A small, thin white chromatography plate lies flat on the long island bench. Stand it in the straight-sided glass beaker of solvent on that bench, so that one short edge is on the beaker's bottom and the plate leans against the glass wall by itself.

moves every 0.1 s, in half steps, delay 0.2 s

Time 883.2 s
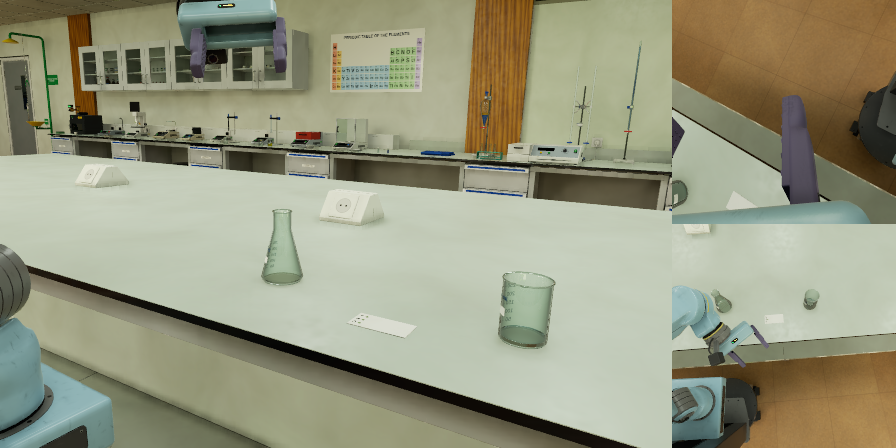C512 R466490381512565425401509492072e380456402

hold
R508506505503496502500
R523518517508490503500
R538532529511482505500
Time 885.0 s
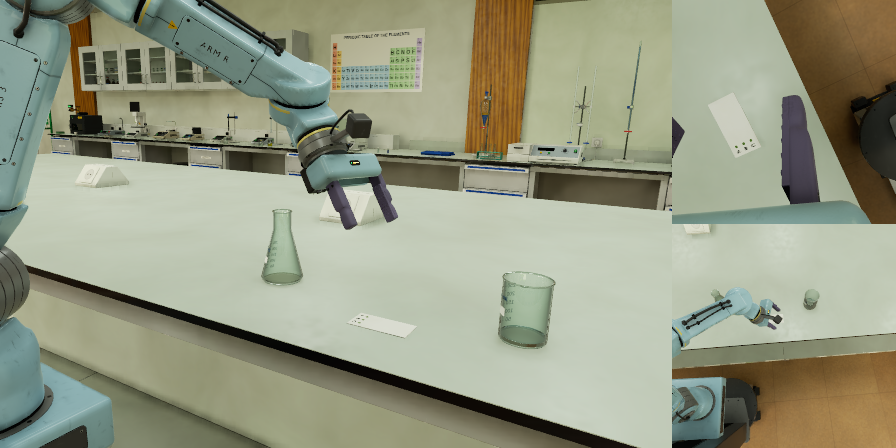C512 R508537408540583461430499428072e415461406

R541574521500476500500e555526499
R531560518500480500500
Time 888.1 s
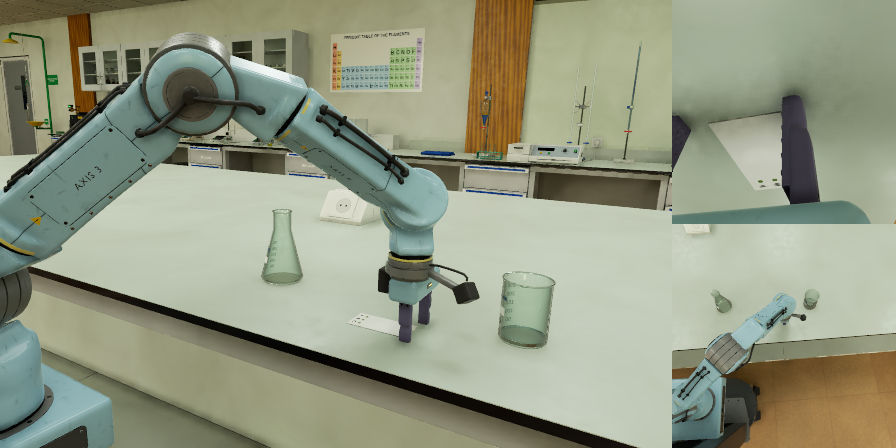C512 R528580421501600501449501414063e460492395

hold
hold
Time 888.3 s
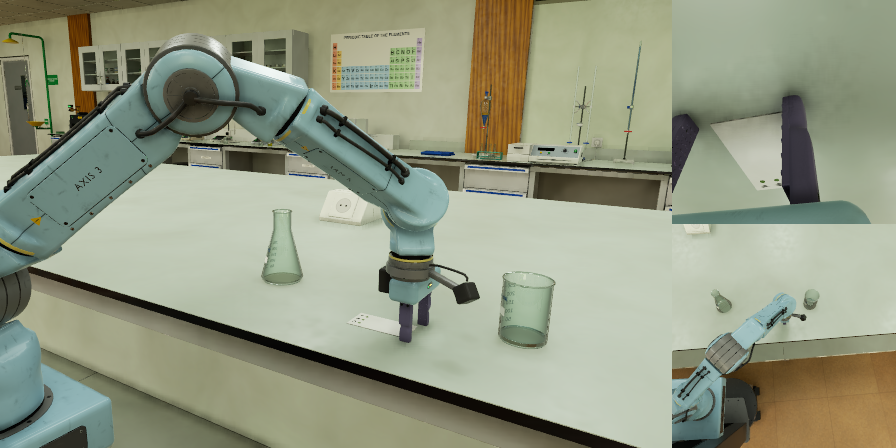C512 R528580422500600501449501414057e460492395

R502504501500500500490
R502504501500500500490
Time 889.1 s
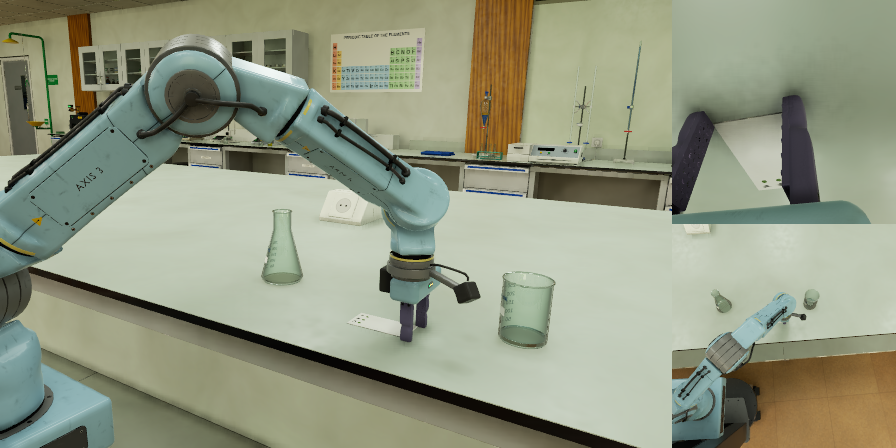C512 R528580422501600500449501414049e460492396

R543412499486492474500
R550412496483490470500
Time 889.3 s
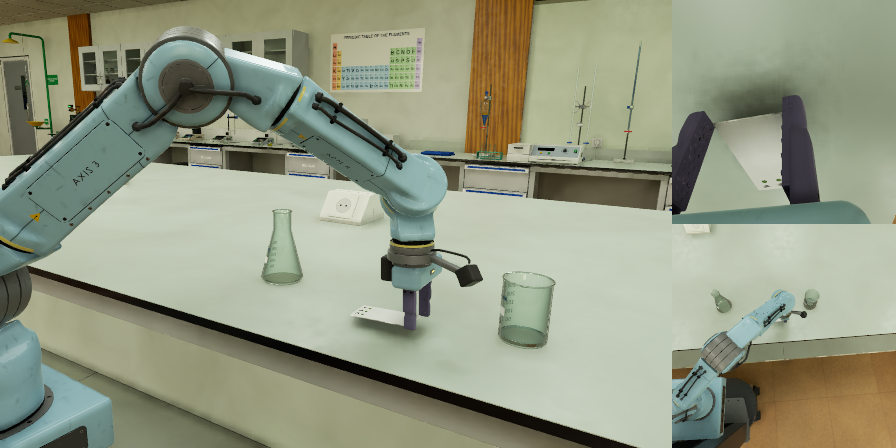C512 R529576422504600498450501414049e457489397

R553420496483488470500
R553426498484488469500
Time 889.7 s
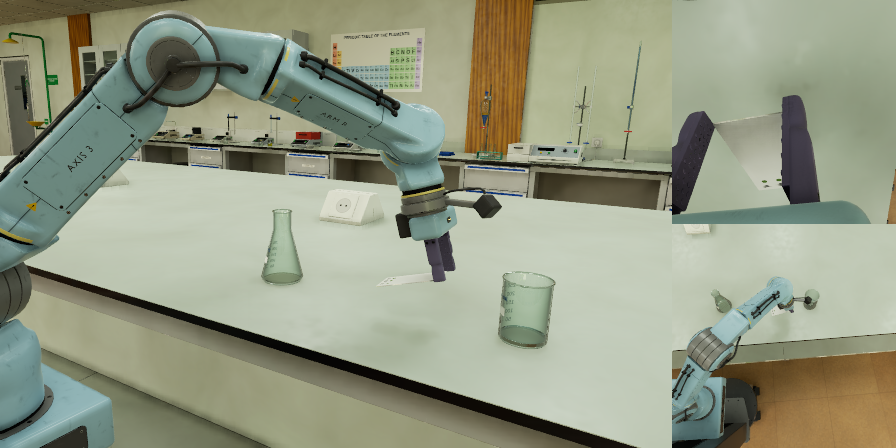C512 R540555421527595487457500410049e452484402

R549444498487486468500
R548446500488486466500
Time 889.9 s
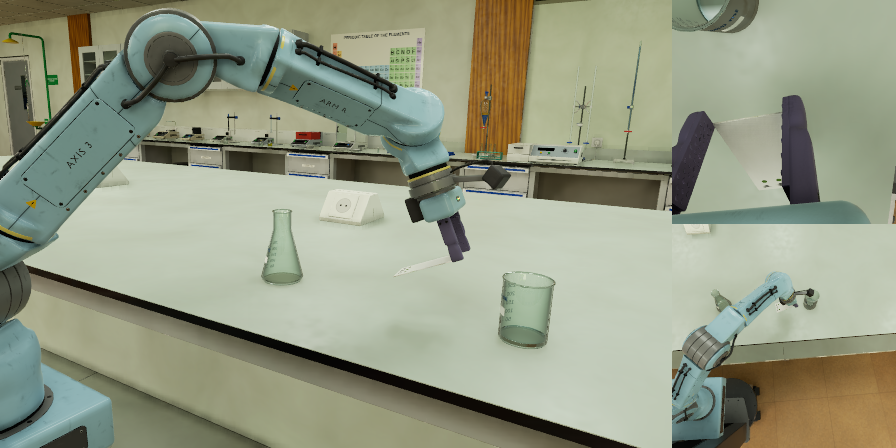C512 R546547421538591484461500408049e451483404

R546454498490488467500
R543458499490488467500
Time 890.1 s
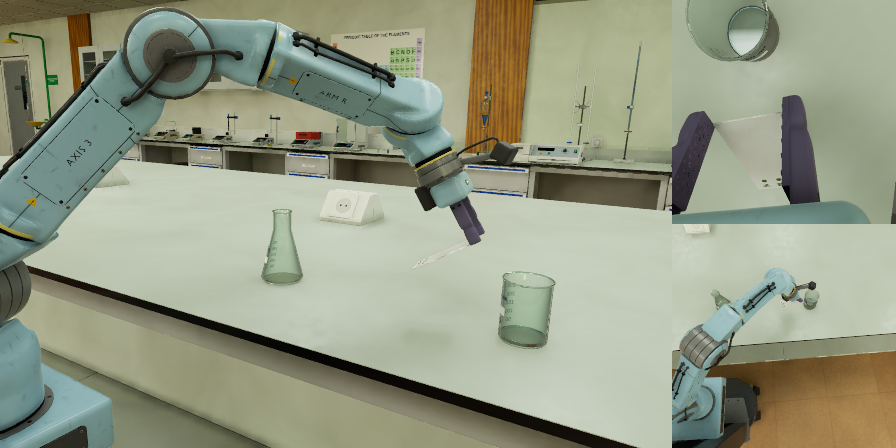C512 R552541421550585481465500406049e450482405

R541460495488488466500
R538466496490488467500e495496504
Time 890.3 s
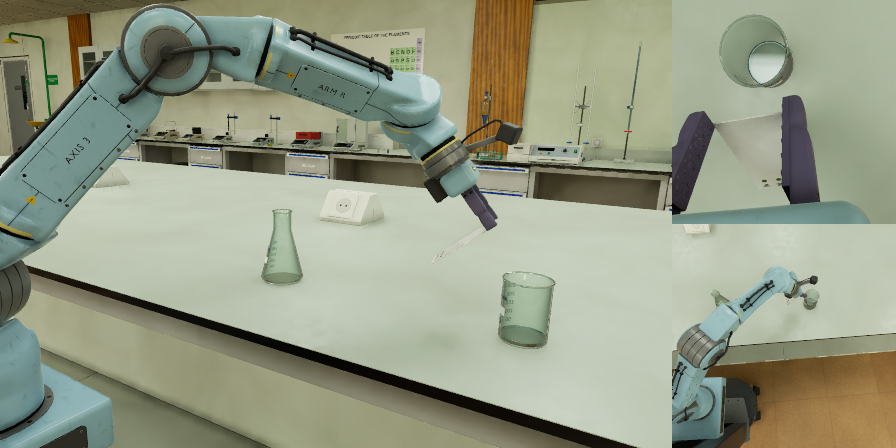C512 R557536421561577481470500405049e450482406

R537470498493488467500e496496507
R535474496494488465500e495496516
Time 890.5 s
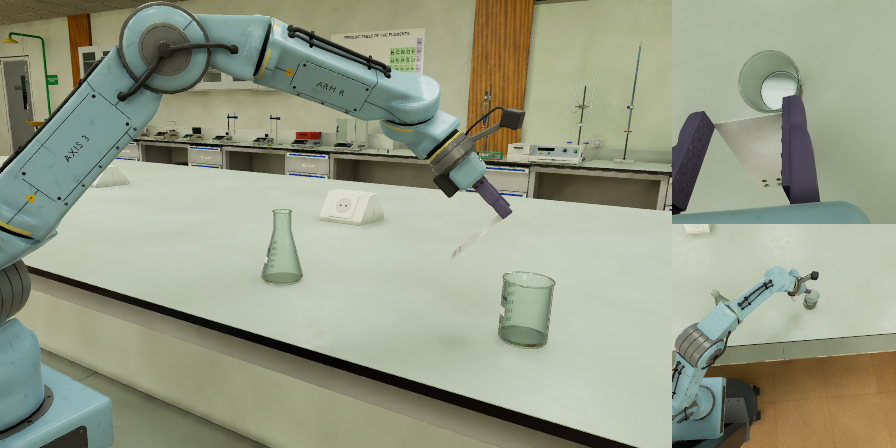C512 R561531420571568481474500404049e449481407

R527480498493490470500e494498527
R520486498494492475500e494500536
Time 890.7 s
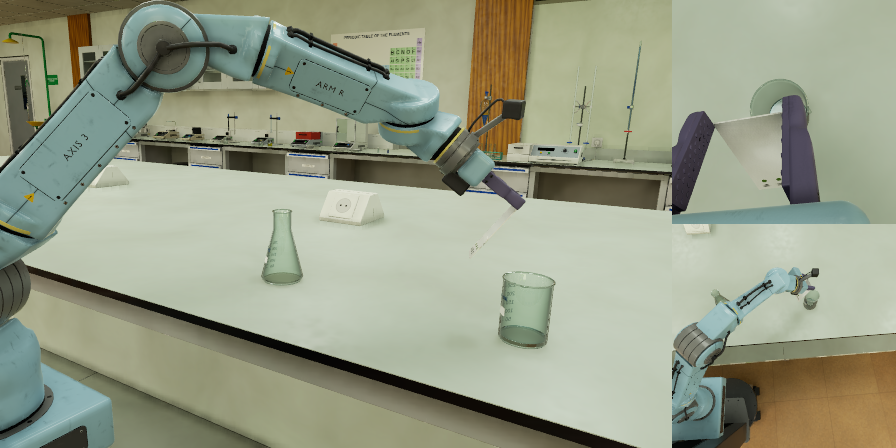C512 R566528420579558482478500402049e449481408

R517490496497494479500e496502536
R514492497497494482500e499504528
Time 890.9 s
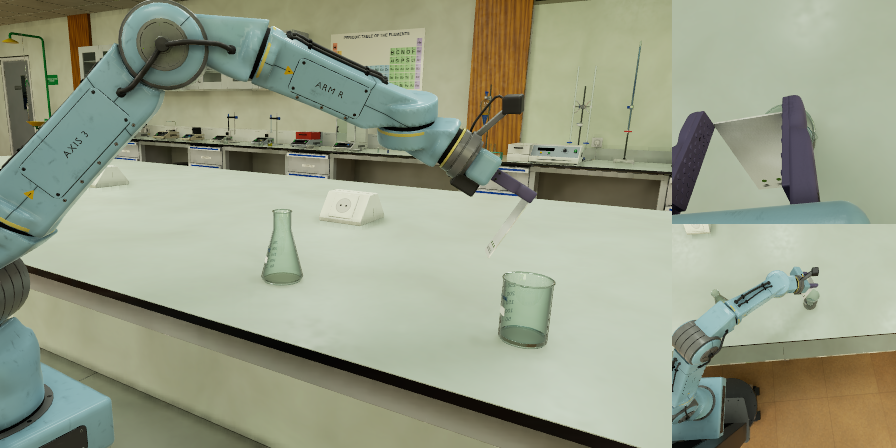C512 R568526420585550484481500402049e448481410

R509496496498496485500e502504515
R508496495497496486500e502504504
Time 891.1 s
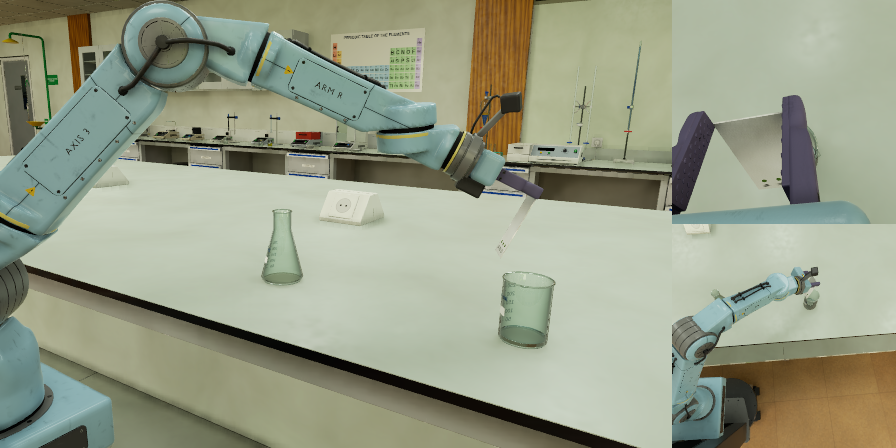C512 R571525419590540486484500401049e447481414

R508498498497496486500e505504492
R508500498499496487500
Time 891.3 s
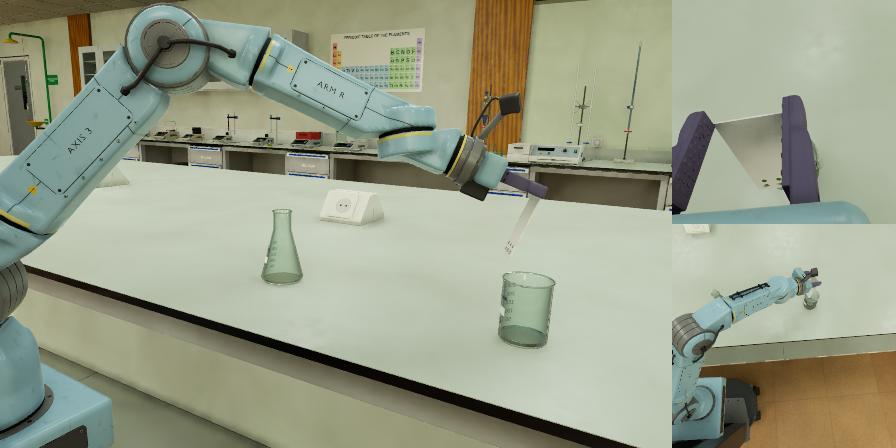C512 R572524419593535487486500401049e448481416

R508498498500496486500
R507500497498496480500
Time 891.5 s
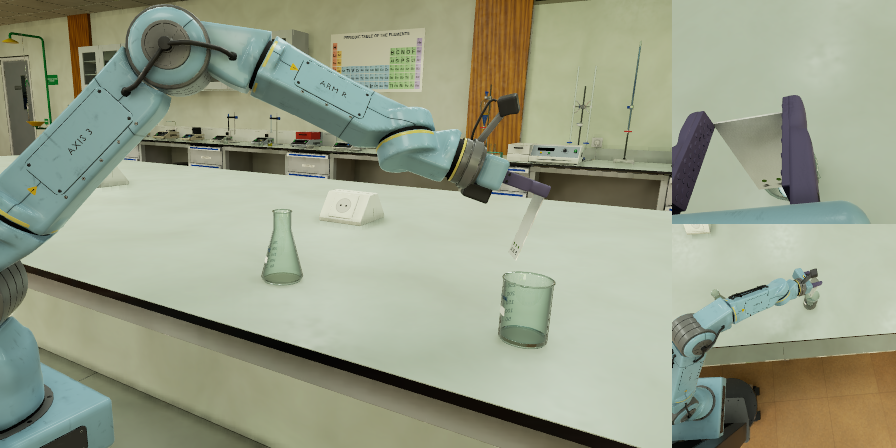C512 R572524418594531487487499401049e448482416

R504502498497496475500e517510451
R498502499498496477500
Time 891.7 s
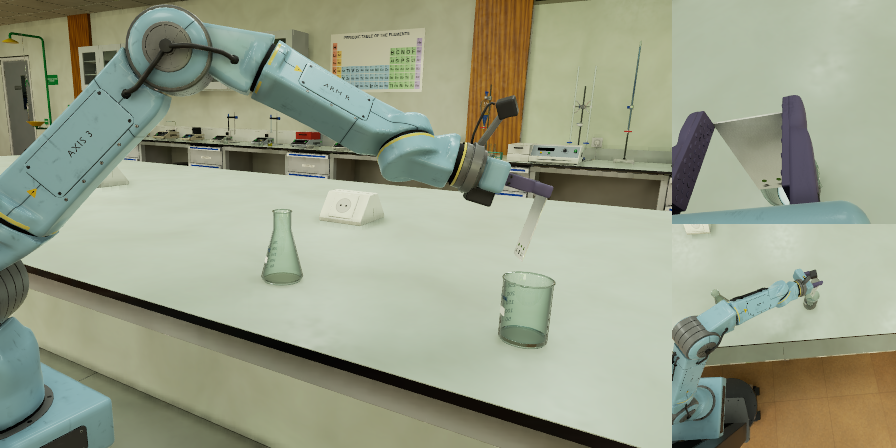C512 R574524418596525489489500401049e449482412

R496502500499496483500
R495502504499498490500
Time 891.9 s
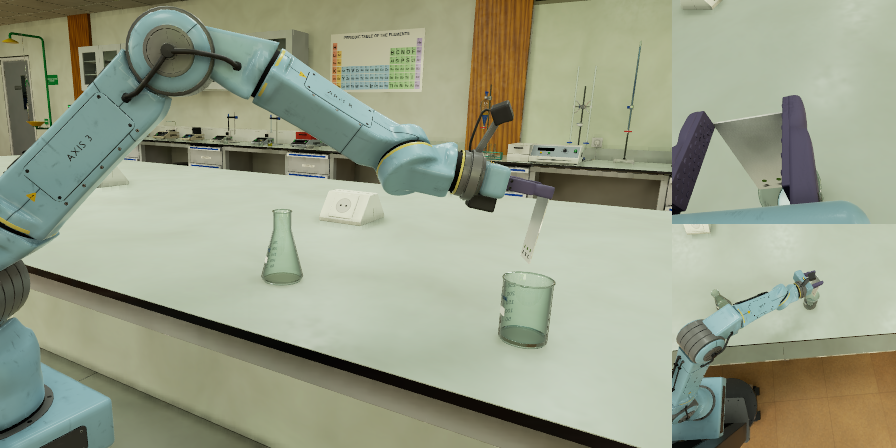C512 R574524418598516490490500401049e451483408

hold
hold
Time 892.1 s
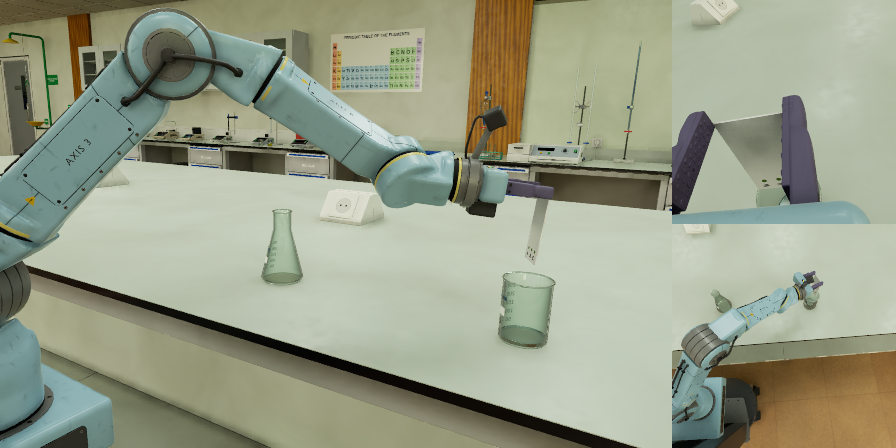C512 R573524418599510491491500400049e452484405

hold
R498512499498506499500
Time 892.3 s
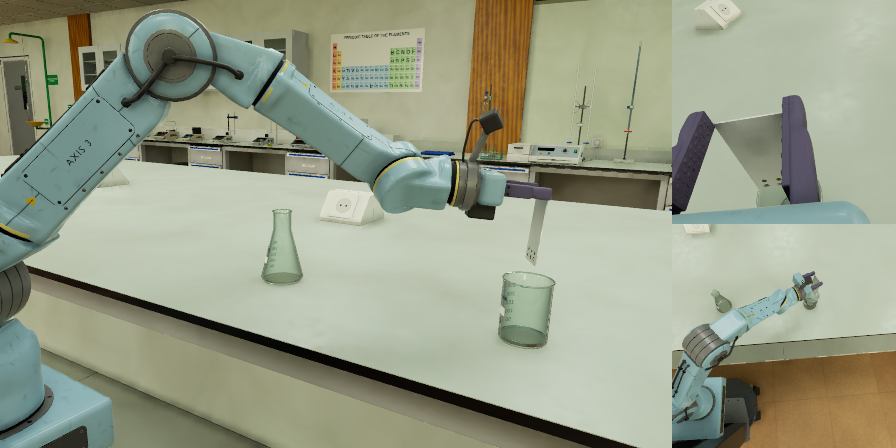C512 R573525418599508491491500400049e452484405

R496528500500512500500
R499550502501514503500
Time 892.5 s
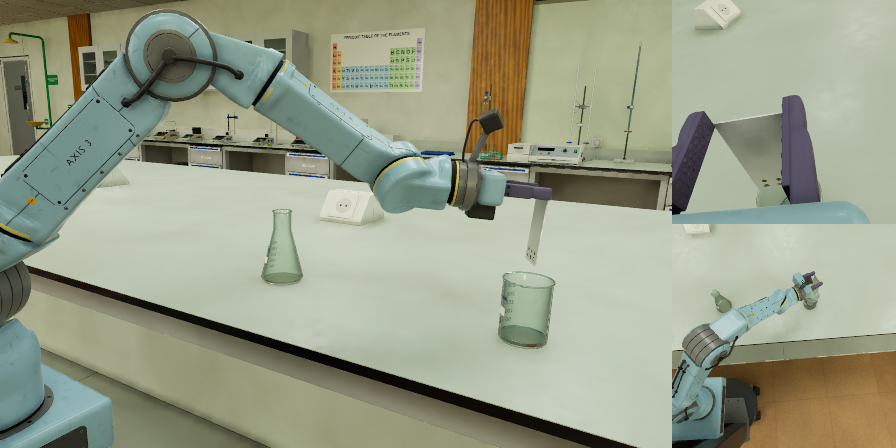C512 R573525418599508491491500400049e452484405

R501566498501512506500
R506574499500508507500
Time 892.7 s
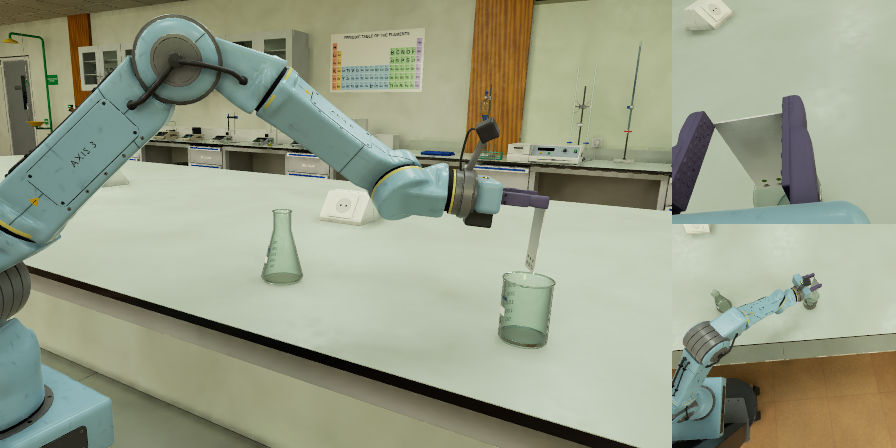C512 R573529418599508486486500401049e453485407

R507574497502506508500
R507564497502504508500
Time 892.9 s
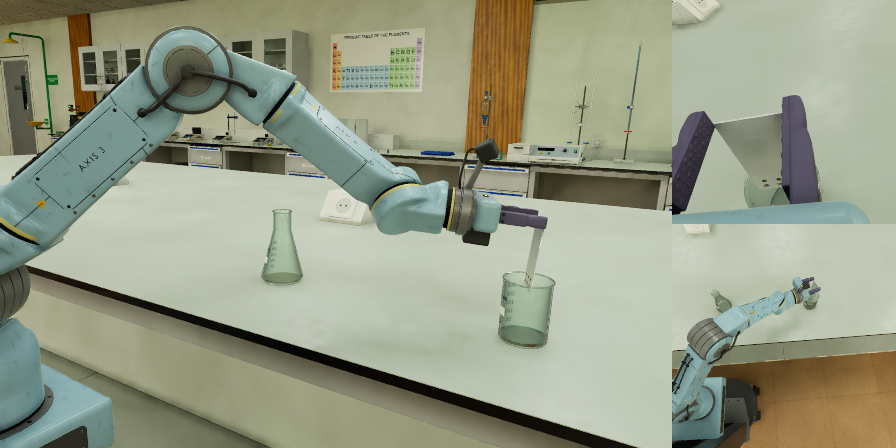C512 R573535418598510482482500402049e455487410

R506552499502502508500
R504538500501500506500
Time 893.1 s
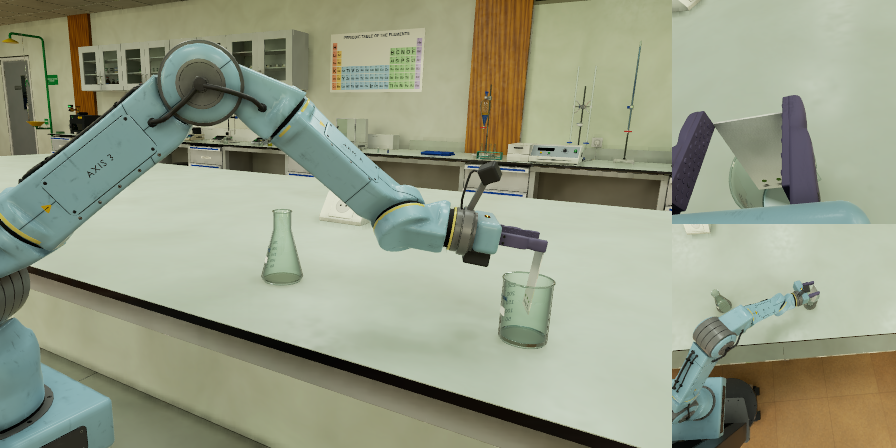C512 R574545417597514480480500402049e458491411

R503526499
R503518499501500503500e508508491
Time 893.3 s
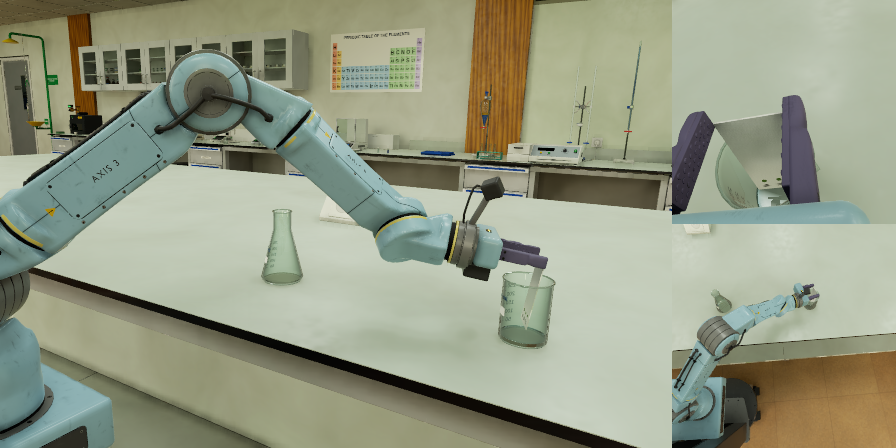C512 R574550417596517479479500402049e460494411

R501512498
R501508498
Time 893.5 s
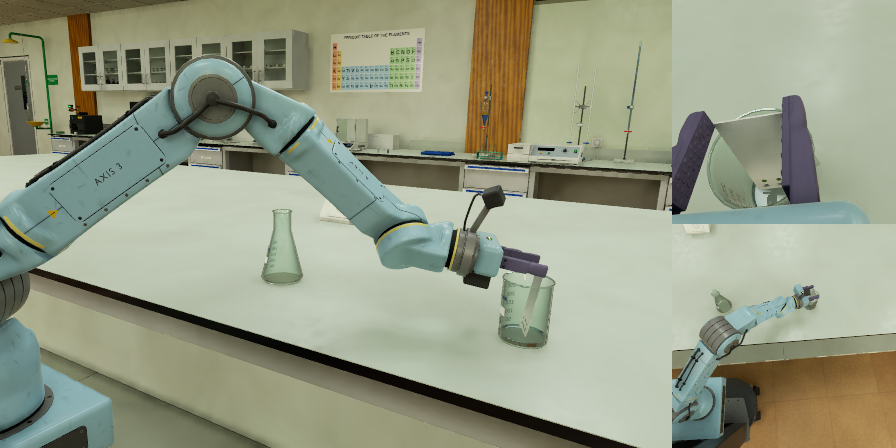C512 R575552417596517480479500402049e462495412

hold
R501502498
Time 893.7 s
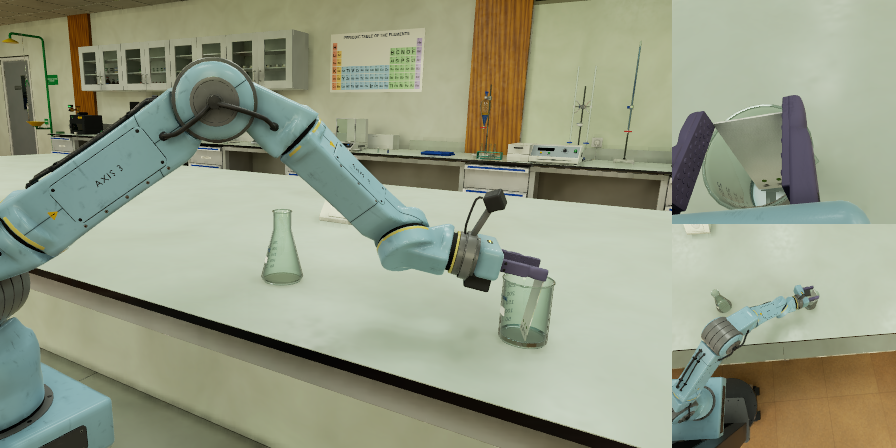C512 R575553417596518480479500402049e462496410

hold
hold
hold
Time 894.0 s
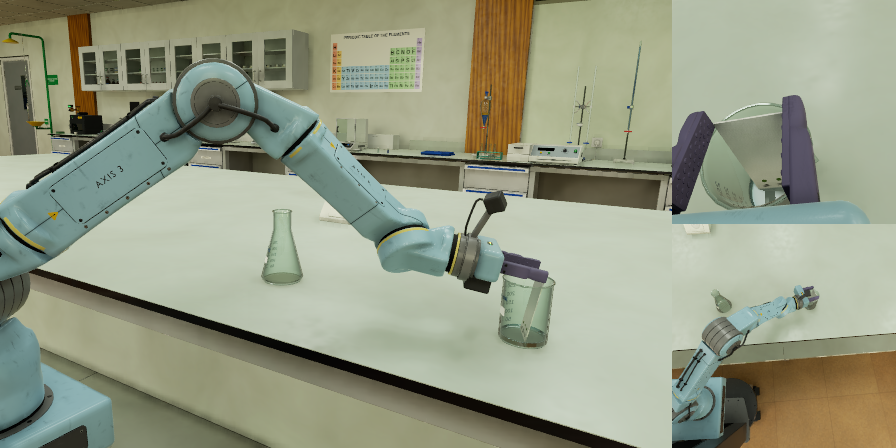C512 R575554417596518480479500402049e463496410

hold
R500502500
hold
R500504500
R500500500
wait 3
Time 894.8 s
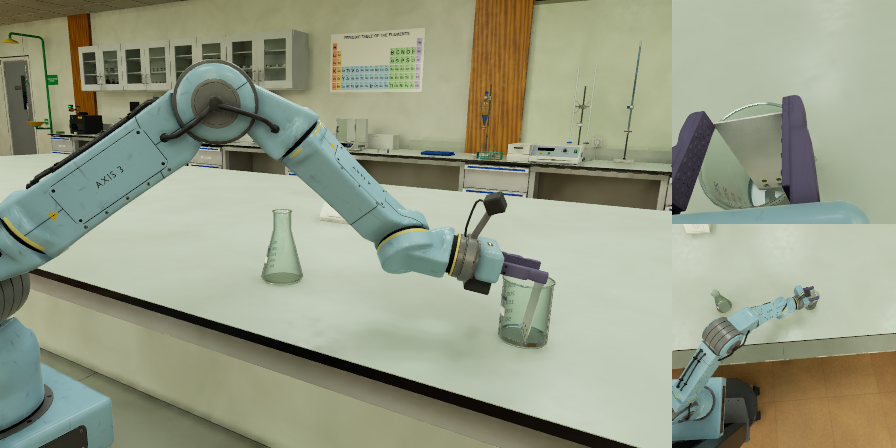C512 R575554417596518480479500402049e463496410

hold
hold
R500500500502500501511
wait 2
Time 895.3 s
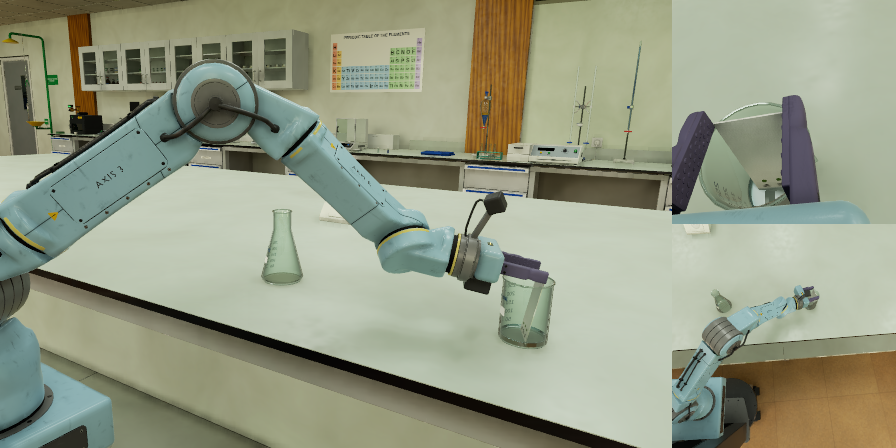C512 R575554417596518480479500402049e463496410

hold
R496496502500500500512
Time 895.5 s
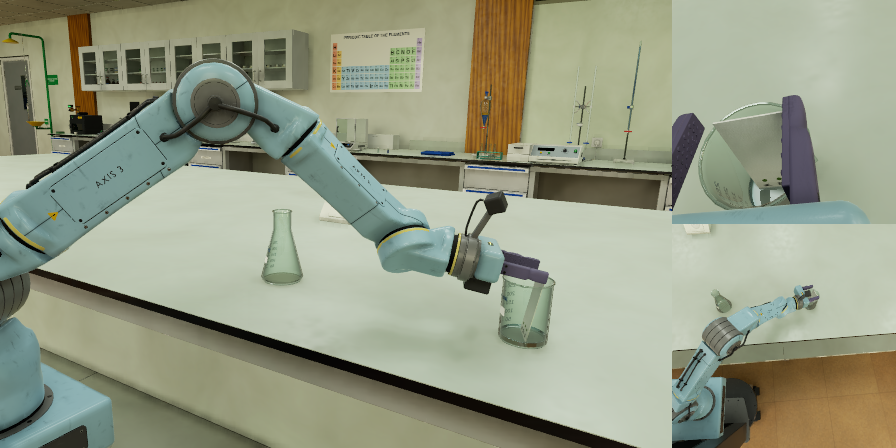C512 R575554417596519480479500402060e463496410

R487490501
R477476502500500504500
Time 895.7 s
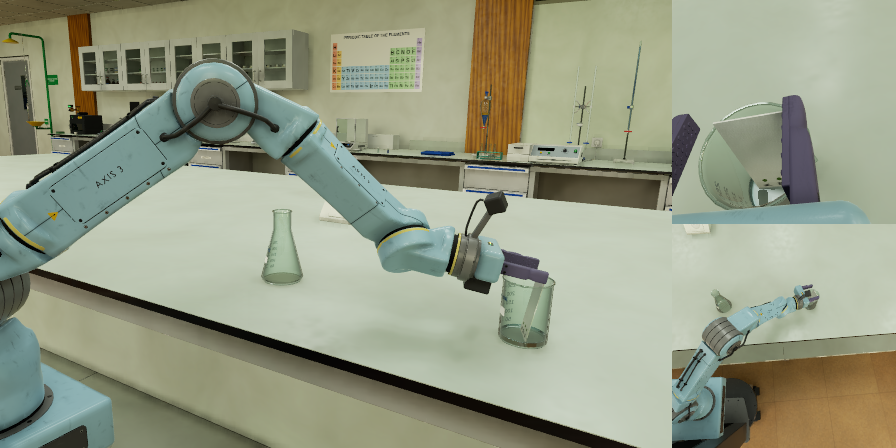C512 R575554417596519480479500402060e463496410

R466460505502500511500
R457446508505500518500
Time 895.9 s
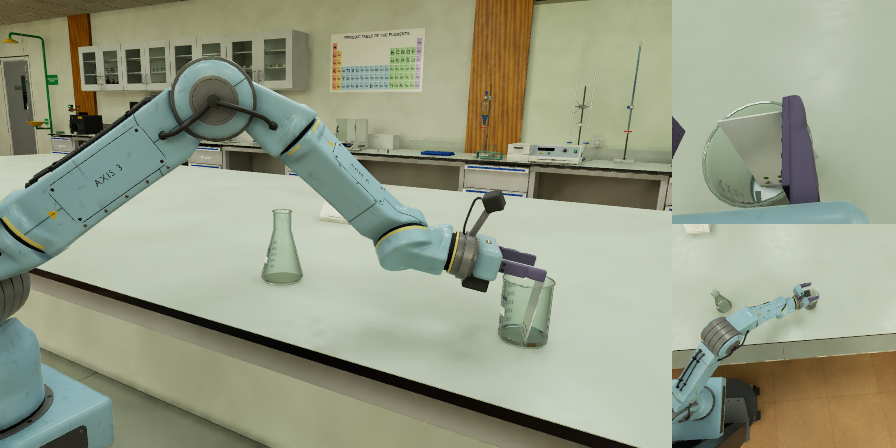C512 R574553417596519480479500402072e462495410

R454438509505500522500
R459440509504500524500
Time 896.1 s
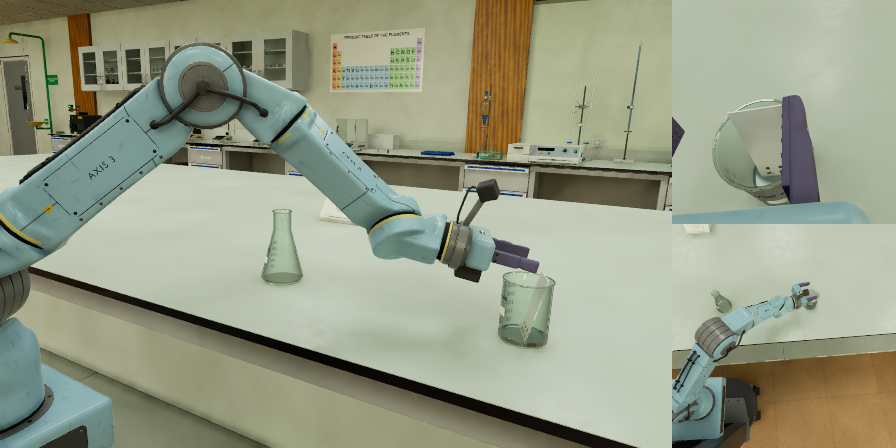C512 R571550417596521480479500402072e458490410

R469452508504500519500
R483470504503502514500
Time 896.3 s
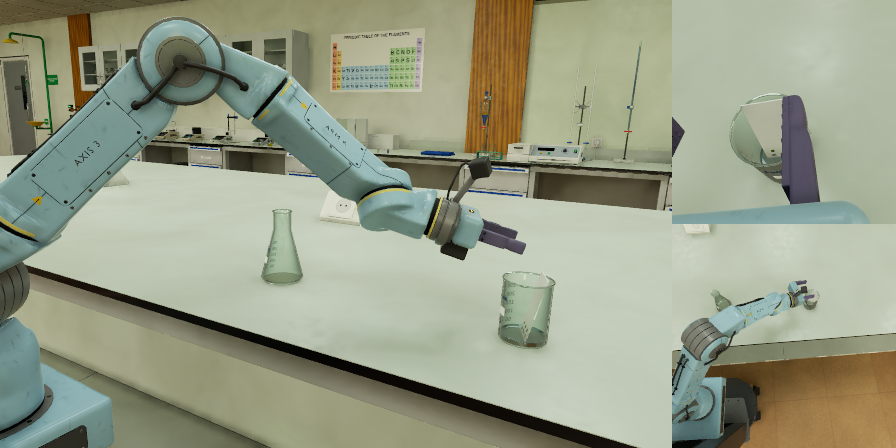C512 R565542418593530481479500402072e451483410

R494488501
hold
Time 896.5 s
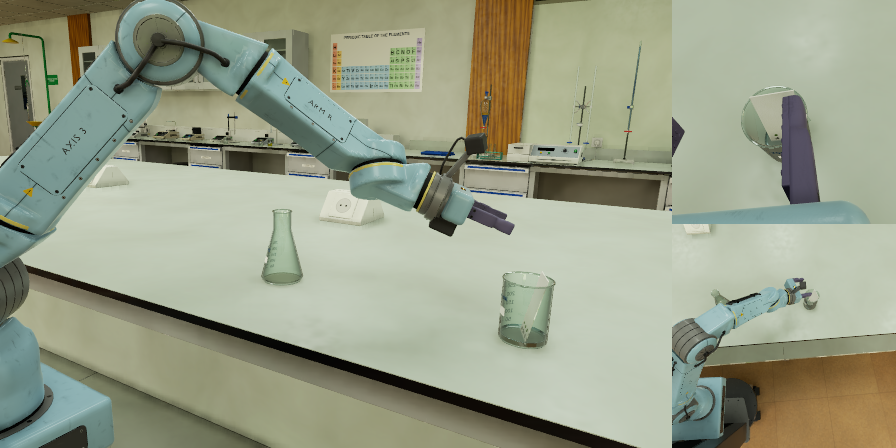C512 R561537419591538481480500402072e446479412

hold
hold
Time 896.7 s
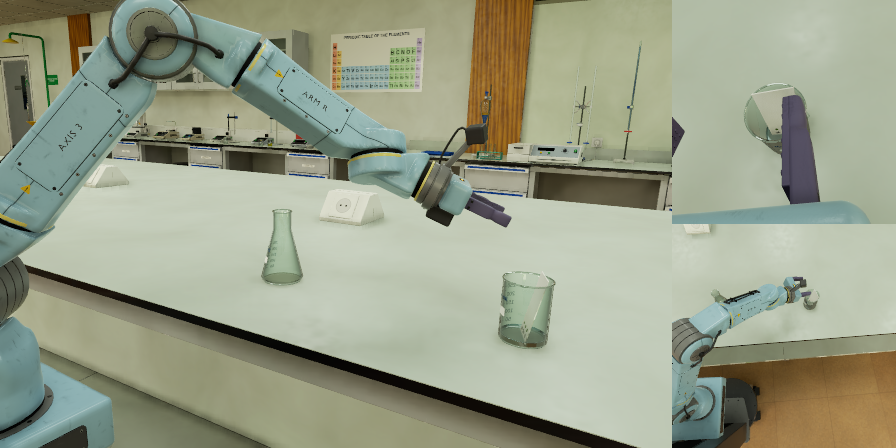C512 R561535420590540481479500402072e444478412

hold
hold
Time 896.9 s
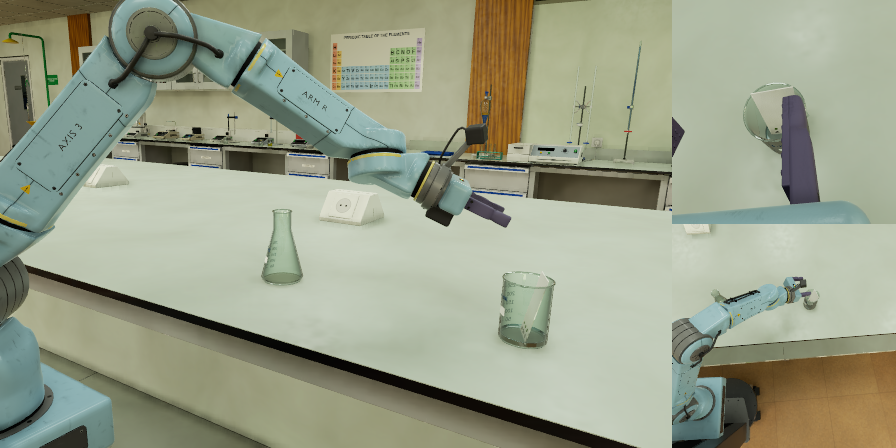C512 R561535420589540481479500402072e444478412

hold
hold
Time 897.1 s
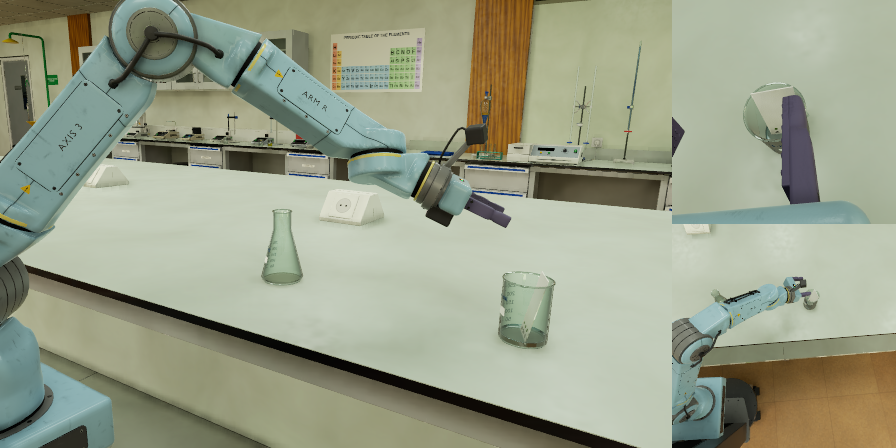C512 R561535420589540481479500402072e444478412

hold
hold
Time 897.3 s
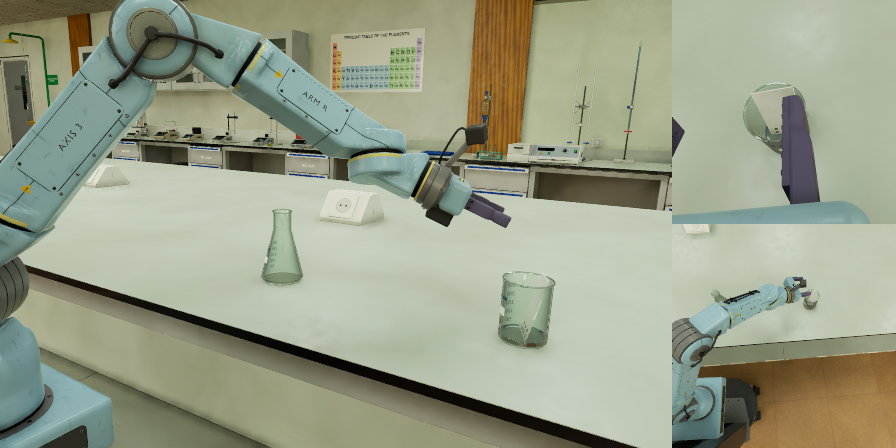C512 R561535420589540481479500402072e444478412

hold
hold
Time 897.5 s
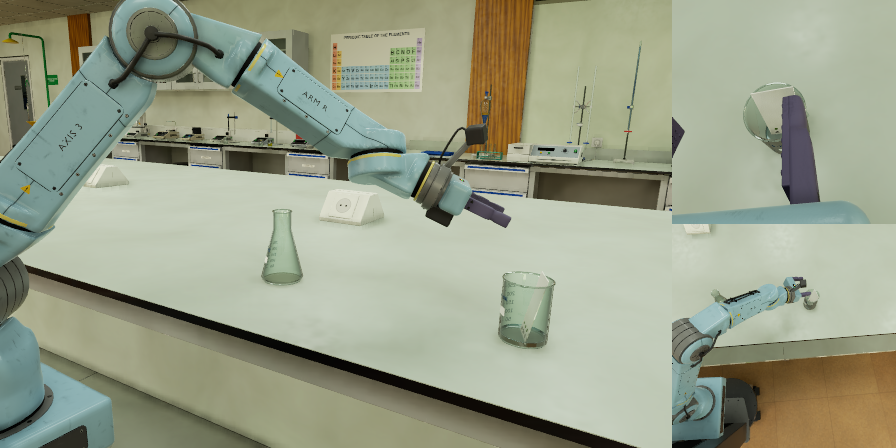C512 R561535420589540481479500402072e444478412

done
